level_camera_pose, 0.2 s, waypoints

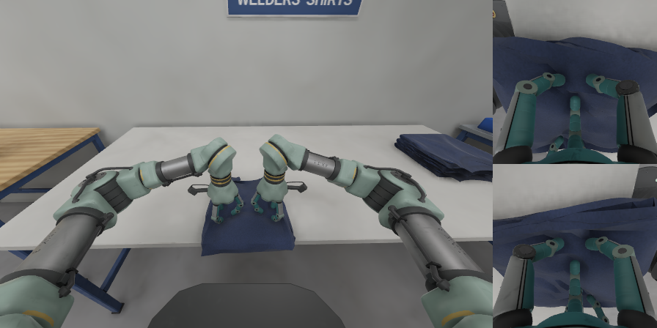R 80 463 365, 0 100 0, -57 0 -82, 40, tips 0 -28 147, 24 14 146, -25 14 146. L -73 469 361, 0 100 1, -58 -1 82, 39, tips 0 28 146, 23 -13 146, -24 -13 146. Base. Head 0 36. Camera 496, 0 59 81, 100 0 0
R520616341500600500443500418040t500500500i500500500m500500500 L482617340500600501442499582039t500500500i500500500m500500500 B500500500 E500500

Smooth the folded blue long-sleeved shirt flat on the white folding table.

R520616339500600500443500418041i502501501m500501500 L482618338500600500442499582016t500490497i486508495m513507495
